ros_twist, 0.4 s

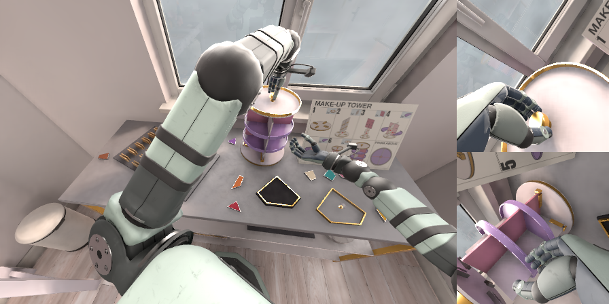R 612 53 207, 22 86 46, 4 46 -89, 29, tips 13 19 104, 18 60 105, 3 61 105, -10 62 103. L 668 201 314, -4 0 -100, -94 -34 4, 21, tips 13 -21 105, 17 -54 105, 3 -55 105, -10 -63 102. Base. Head 34 50. Camera 120 43 621, 53 36 -77, 56 -83 0

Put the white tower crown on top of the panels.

right_twist: {linear: {x: 0.000, y: 0.000, z: 0.000}, angular: {x: 0.00, y: 0.00, z: 0.00}}
right_gripper: {position: 0.030}
right_thumb: {thumb_x: 0.000, thumb_y: 0.000, thumb_z: 0.000}
right_index: {index_x: 0.000, index_y: 0.000, index_z: 0.000}
right_middle: {middle_x: 0.000, middle_y: 0.000, middle_z: 0.000}
right_ring: {ring_x: 0.000, ring_y: 0.000, ring_z: 0.000}
left_twist: {linear: {x: -0.009, y: -0.009, z: -0.023}, angular: {x: -0.04, y: -0.02, z: -0.10}}
left_gripper: {position: 0.006}
left_thumb: {thumb_x: 0.000, thumb_y: 0.000, thumb_z: 0.000}
left_index: {index_x: 0.000, index_y: 0.000, index_z: 0.000}
left_middle: {middle_x: 0.000, middle_y: 0.000, middle_z: 0.000}
left_ring: {ring_x: 0.000, ring_y: 0.000, ring_z: 0.000}
cmd_vel: {linear: {x: 0.000, y: 0.000}, angular: {z: 0.000}}
head: {pan: 0.00, tilt: 0.00}
